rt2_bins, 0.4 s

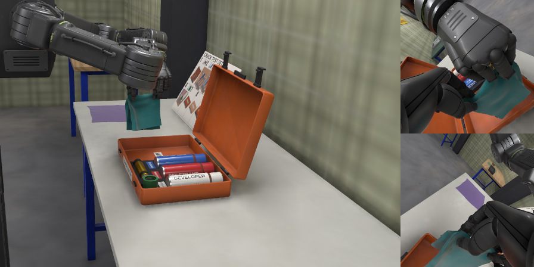R 367 -1 200, 1 2 -100, -1 100 2, 0, tips 13 23 104, 20 36 103, 5 36 104, -8 36 47, -18 35 42. L 449 -1 200, 1 -2 -100, -1 100 -2, 0, tips 13 -28 105, 21 -39 105, 5 -39 105, -8 -36 47, -18 -35 42. Base. Camera 83 -1526 607, 31 89 -32, 95 -31 5

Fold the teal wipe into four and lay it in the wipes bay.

0 128 128 128 128 128 128 255 128 128 128 128 128 128 128 128 128 128 128 128 128 128 128 128 128 128 128 128 128 255 128 128 128 128 128 128 128 128 128 128 128 128 128 128 128 128 128 128
